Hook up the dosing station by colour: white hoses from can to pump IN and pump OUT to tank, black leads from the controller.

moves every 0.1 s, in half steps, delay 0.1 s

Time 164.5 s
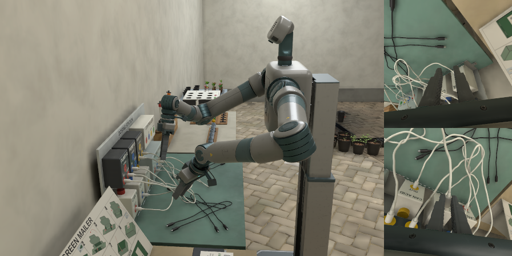C518 R458668647482596478522482404014e512638730 L481676572457581539434500425025e572592495

R403490478496558502500
R428522488496538504500
R452546499
R468552505
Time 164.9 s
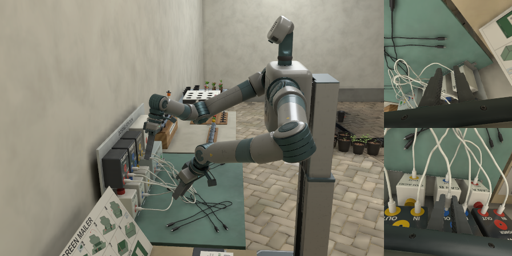C518 R442667642476595483490480403014e508632718 L481676572457581539434500425025e572592495

R483540506
R494520503500500500500
hold
hold
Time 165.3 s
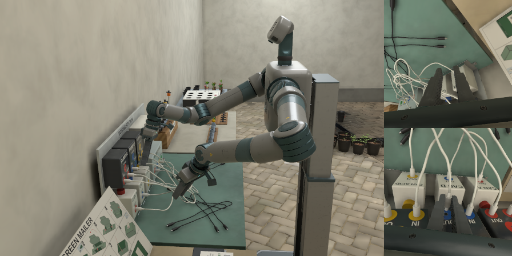C518 R439673643474595483489479403014e509634717 L481676572457581539434500425025e572592495

R502498502
hold
R496496504
R488494505
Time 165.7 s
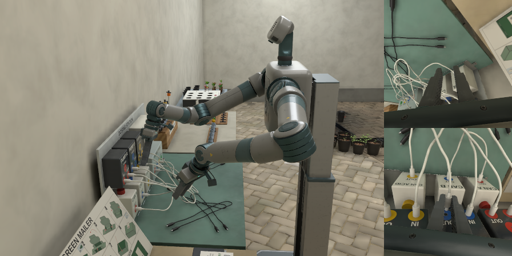C518 R439673643475595483489480403014e509634716 L481676572457581539434500425025e572592495

R482494504
R482494504
R484496504
R486496503
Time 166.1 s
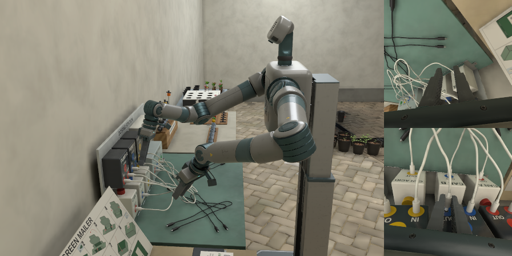C518 R436673643475595483489480403014e508633715 L481676572457581539434500425025e572592495

R481496506500502504500
R469498507501502506500
R459498508501502508500
R455498509
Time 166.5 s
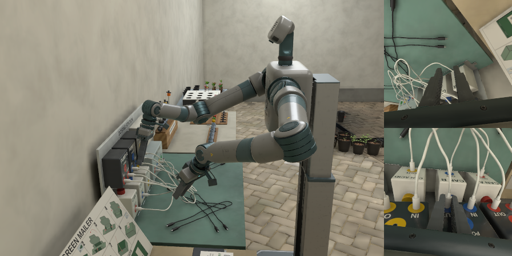C518 R434672643475595483489480403014e508631714 L482676572457581539434500425025e572592495

R455498509499502510500
hold
R469498507499502508500
R487498505498502504500
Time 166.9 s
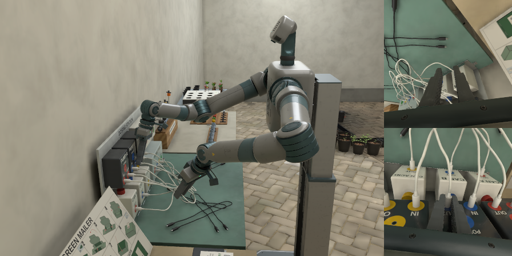C518 R433672644475595483489480403013e507629712 L483675572456581539434500425025e572593495

R498498504498500502500
R504498504e499504512
R506498503
hold
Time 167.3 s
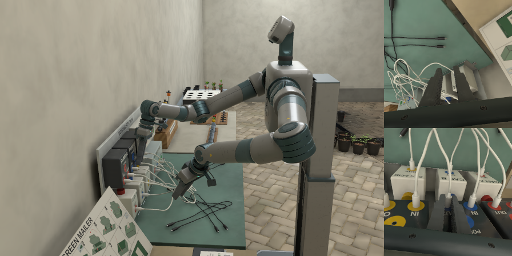C518 R433672644475595483489480403013e507630714 L481676572457581539434501425025e572593495

hold
hold
hold
hold
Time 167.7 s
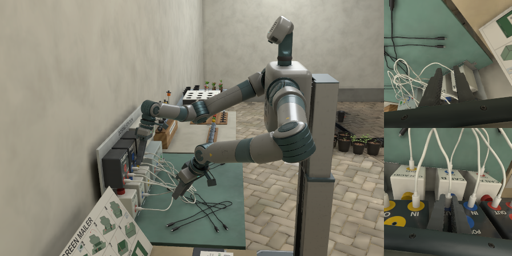C518 R433673644474595483489479403013e507631715 L481676572457581539434500425025e572593495

R504498502500500500510
R504498502500500500509
hold
hold
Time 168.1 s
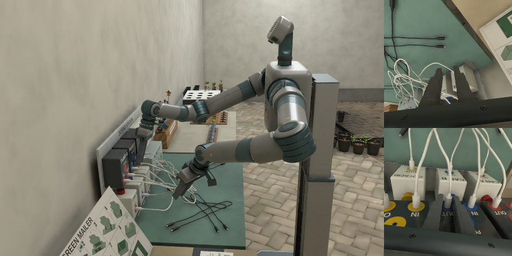C518 R433673644474595483489479403022e507631715 L481676572457581539434500425025e572592495

R506494503
R522476514500492500500
R543458528502480500500
R566456549502456500500
